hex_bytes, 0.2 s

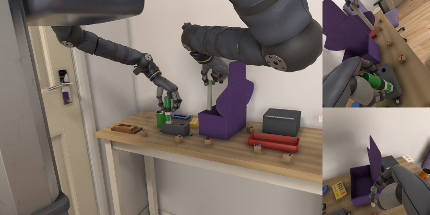R 161 156 863, -15 83 54, 96 0 27, 3, tips 15 34 124, 16 60 125, 7 45 63, -10 43 56, -22 42 51. L 9 280 1010, -1 100 0, -91 -1 42, 35, tips 15 -22 124, 24 -72 125, 6 -72 125, -10 -41 61, -22 -40 55. Base. Camera 389, -2 26 96, 100 7 0

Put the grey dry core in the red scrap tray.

800800800800800800FFF8008008008008008008008008008008008008008008008008008008077F84BBA2E8008008008008008008008008008008008007F87FD80C800800800
